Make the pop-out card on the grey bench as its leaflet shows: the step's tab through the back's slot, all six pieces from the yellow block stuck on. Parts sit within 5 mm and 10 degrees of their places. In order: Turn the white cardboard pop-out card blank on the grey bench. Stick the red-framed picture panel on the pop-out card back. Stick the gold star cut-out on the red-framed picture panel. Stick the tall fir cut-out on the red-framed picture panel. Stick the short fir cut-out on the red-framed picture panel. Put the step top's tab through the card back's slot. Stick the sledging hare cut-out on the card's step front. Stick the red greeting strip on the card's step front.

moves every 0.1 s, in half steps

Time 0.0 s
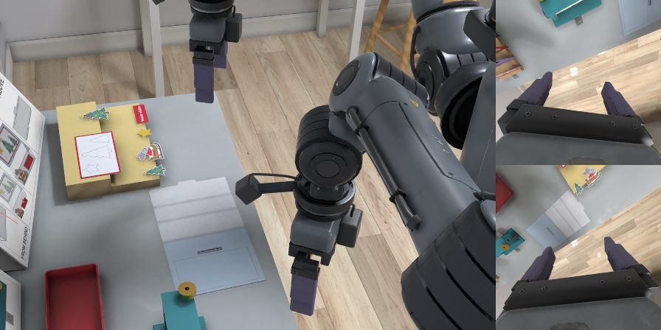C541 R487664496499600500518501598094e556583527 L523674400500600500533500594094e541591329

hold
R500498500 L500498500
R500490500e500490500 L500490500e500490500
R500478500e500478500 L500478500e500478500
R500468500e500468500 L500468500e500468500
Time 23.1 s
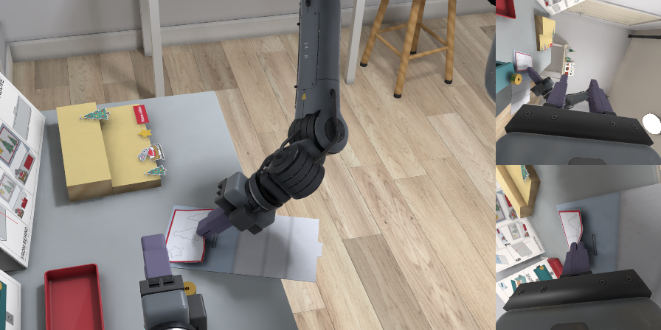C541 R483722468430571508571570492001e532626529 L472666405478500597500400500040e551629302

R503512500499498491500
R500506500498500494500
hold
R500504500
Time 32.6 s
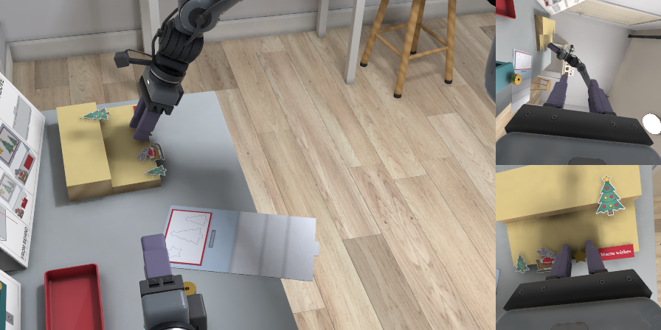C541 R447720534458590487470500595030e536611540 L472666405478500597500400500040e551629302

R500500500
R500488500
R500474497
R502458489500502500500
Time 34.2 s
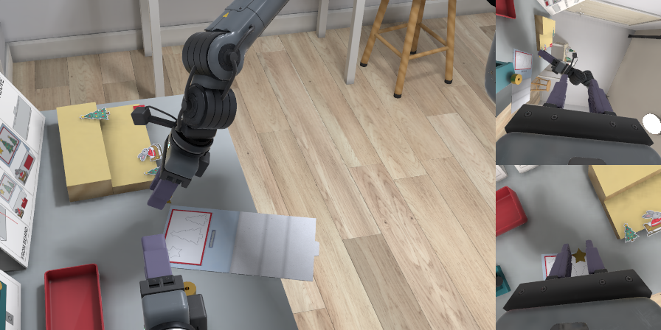C541 R463713475456590500501500600029e531616534 L472666405478500597500400500040e551629302

R524528417501514502500
R520526434500510500500
R514520454500508500500
R505510477
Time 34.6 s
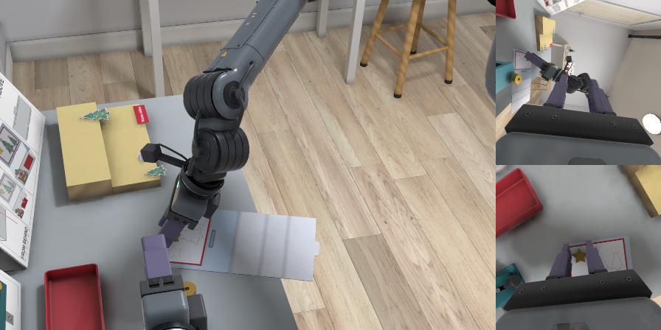C541 R467718460456590505510500599029e526626524 L472666405478500597500400500040e551629302

hold
R501500502
hold
R500502500
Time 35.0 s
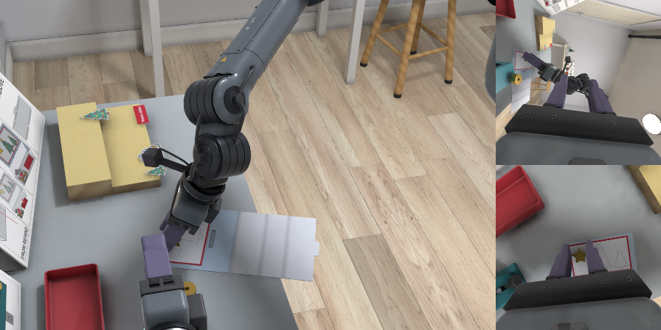C541 R468719459456590505511500599029e525626524 L472666405478500597500400500040e551629302

R500516500500498500500
R500532500500496500500
R500528500
R501518502
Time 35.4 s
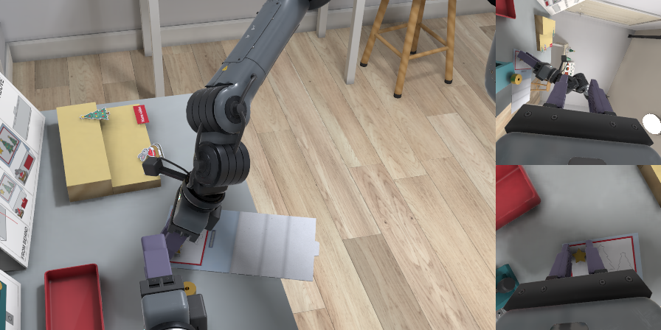C541 R468723460456590504509500600029e526628523 L472666405478500597500400500040e551629302

R500508500
hold
hold
R500500500497500500510
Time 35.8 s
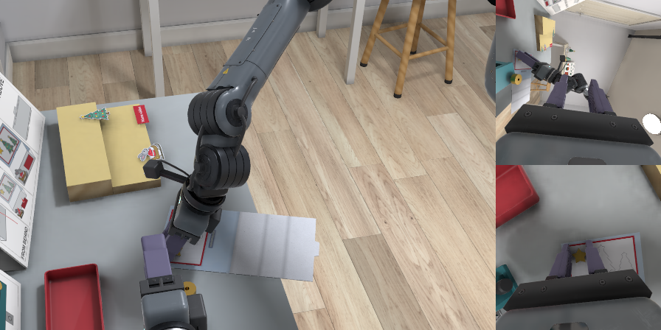C541 R468725460456590504509500600029e526628523 L472666405478500597500400500040e551629302

R500500500497500500508
R500500500500500500500
R500502500
hold
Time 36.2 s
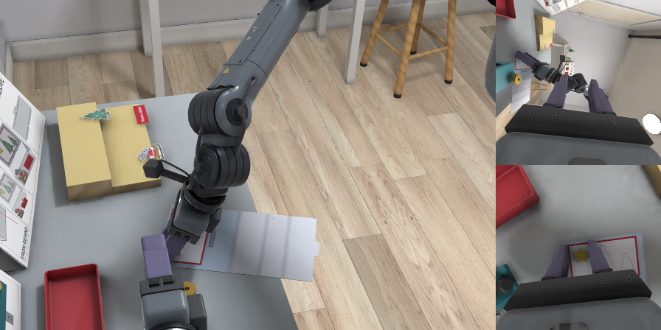C541 R468725459456590503509501600037e526628523 L472666405478500597500400500040e551629302

hold
R500498500
R501490502
R501482504
